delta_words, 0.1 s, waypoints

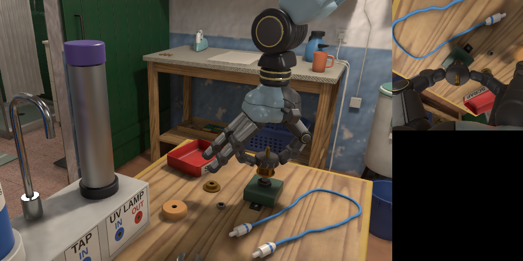R 159 342 659, 0 100 -1, -99 0 -17, 49, tips 0 -37 159, 30 125 156, 0 35 161, -30 125 157. Camera 429, 1 38 93, 100 -2 0

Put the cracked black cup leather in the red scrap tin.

R up 1 tipaway 0 close 1t500500504i500497502m500497501r500498501
